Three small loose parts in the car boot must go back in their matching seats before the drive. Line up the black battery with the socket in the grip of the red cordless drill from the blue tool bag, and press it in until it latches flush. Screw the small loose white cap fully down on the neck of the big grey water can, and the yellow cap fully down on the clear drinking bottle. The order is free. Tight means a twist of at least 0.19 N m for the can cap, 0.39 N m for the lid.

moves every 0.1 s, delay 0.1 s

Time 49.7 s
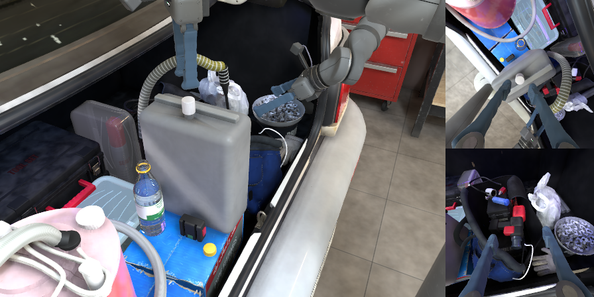C539 R533646490437566541552497586104e631568517 L486589421499600500468500595041e536523354

R460524497489507489500 L506497484499481500500e490498475
R471517498493504493500 L509504475498467500500
R482511499496502496500 L512507469498455500500
L512508467498447500500
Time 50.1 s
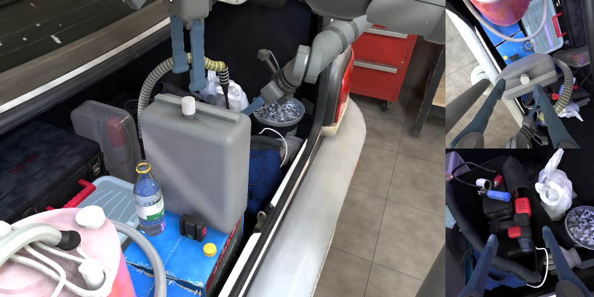C539 R520654490448577537558500582104e618573512 L488588416499600499448501585078e533521348

R496502500 L512508468498443500500
L512508470497442500500
L512508471497441499500
L511508473497441498500
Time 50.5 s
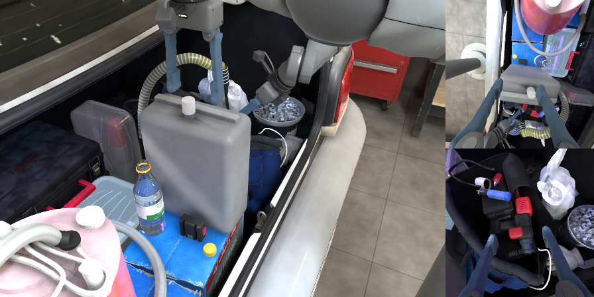C539 R519655490449578536558500581104e616573511 L491590406500600496409502541079e529522335

L510509474498441498500e495515474
L508511476498442498500
L508513477498442497500
L506515479498442497500
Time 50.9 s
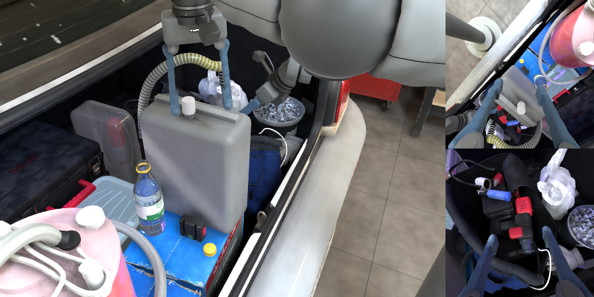C539 R519655490449578536558500581104e616573511 L494593398505600496402504478079e527525327

L505517481498441497500
L503519483499441497500
L501521486499441497500
L499523489500442497500e501534479
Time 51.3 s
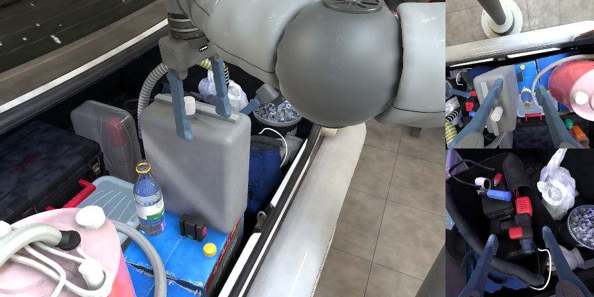C539 R519655490449578536558500581104e616573511 L496598392510600499435506424079e526532319

L497525492501442497500
L496526495501442497500
L493527498501441497500
L492528501502441498500
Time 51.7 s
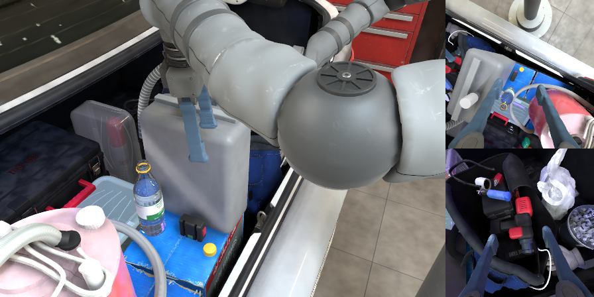C539 R519655490449578536558500581104e616573511 L495606390511599507492508401079e527543312

L491529503502441498500
L490531504503442499500
L489534506503442499500
L488539507503441499500e514545499
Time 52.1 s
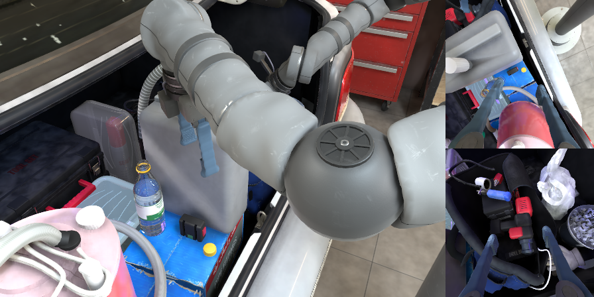C539 R519655490449578536558500581104e616573511 L492615391507599515553509415079e529554309

L487546508503448500500e514541505
L487557510502464500500e512535512
L487566512501480500500
L490573513
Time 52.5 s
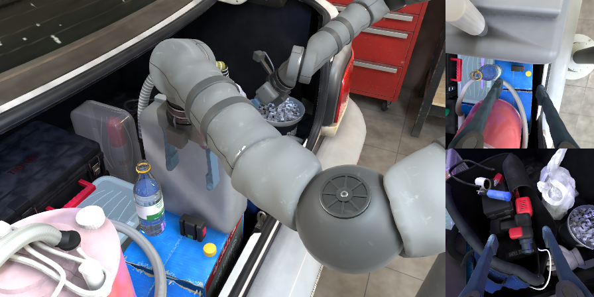C539 R519655490449578536558500581104e616573511 L488630393499598519588510453079e533567310

L493572513
L496566512
L497554510
L499540508
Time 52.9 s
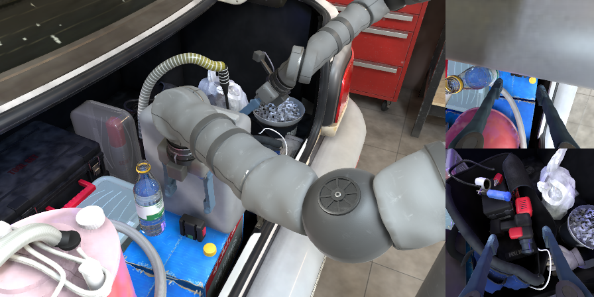C539 R519655490449578536558500581104e616574511 L486652397499598519590509457079e537575319

L499526505
hold
L500506501
hold
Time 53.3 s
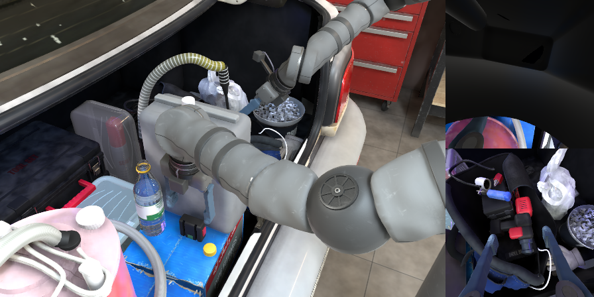C539 R519655490449578536558500581104e616574511 L485660399498598519590510457079e540579324

hold
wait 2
R498509501 L500508502
R495518503e494505495 L500517504
R492531505e490510491 L500529507500499500500
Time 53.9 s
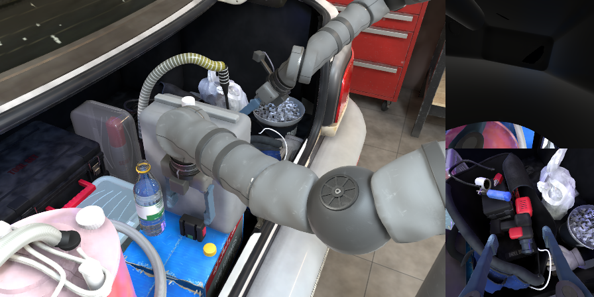C539 R518655490449578536558500581104e616574511 L485661399498598519590510457079e540580325

R489539507 L500536508
R489542508 L499537507
R490541507 L499534507500499501500
R492536506 L499528506
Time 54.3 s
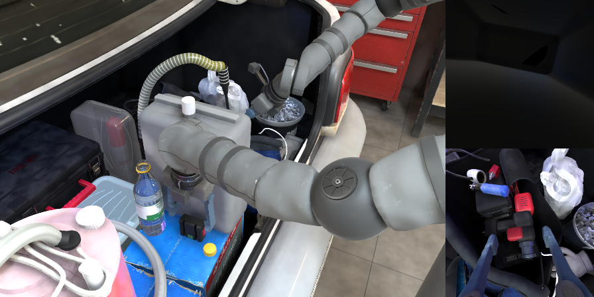C539 R515666492449578536558500581104e612577507 L485671401498598519590510457079e543582332

R493530505 L499522505
R495525503 L500515503
R496521503 L500510501
R497515502
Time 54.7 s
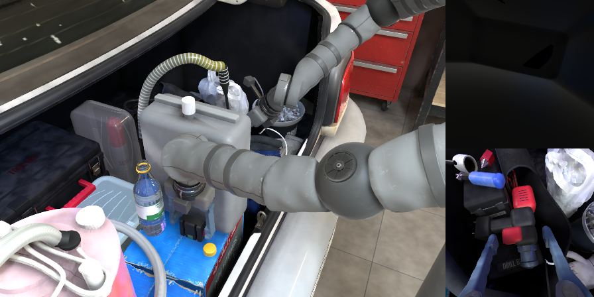C539 R513676493449578536558500581104e610582503 L485678403497598519590511458079e546583341

R498510502500500500466 L500502500500500500472
hold
hold
hold
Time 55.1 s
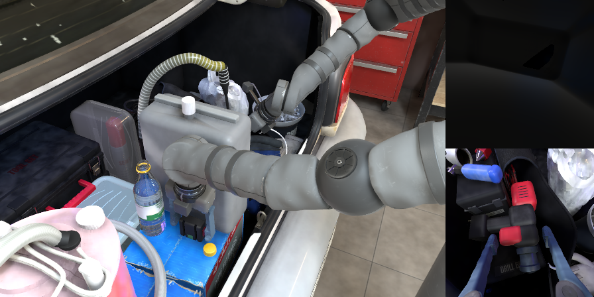C539 R512680494449578536558500581104e608584501 L485680403497598519590511458070e546583342

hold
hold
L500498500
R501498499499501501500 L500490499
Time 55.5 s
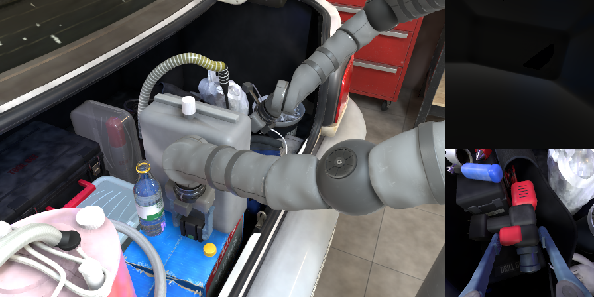C539 R512680494449578536558500581088e608584501 L485680403497598519590511458062e546583342

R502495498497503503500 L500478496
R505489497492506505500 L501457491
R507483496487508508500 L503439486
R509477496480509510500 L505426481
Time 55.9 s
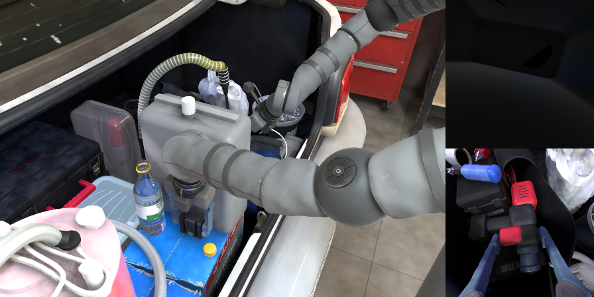C539 R513680494449578536560503580088e610584502 L485675402497598519590511458065e544583335

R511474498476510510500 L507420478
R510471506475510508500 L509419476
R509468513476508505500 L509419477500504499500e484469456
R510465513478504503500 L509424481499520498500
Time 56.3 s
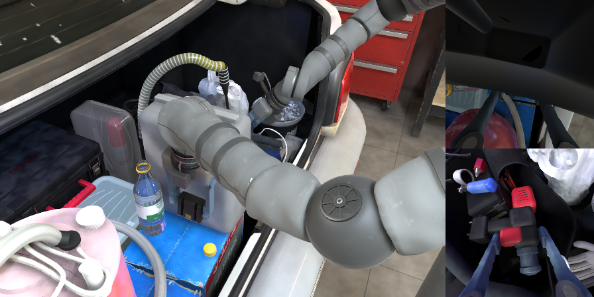C539 R516673492442579522564527572088e618579509 L487651396496598519590512458065e537577317

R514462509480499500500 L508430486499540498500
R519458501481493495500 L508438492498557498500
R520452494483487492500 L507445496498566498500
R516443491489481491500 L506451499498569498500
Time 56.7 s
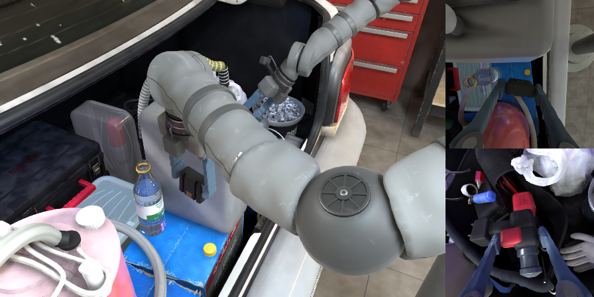C539 R520663496442582505564542564087e625567516 L489629391503598518572510432065e532564309

R509441493495479491500 L505454500498570499500
R498442496499483493500 L504457500498570499500
R489444500501489496500 L504459500498570500500
R482445505500494499500 L504460501498570500500
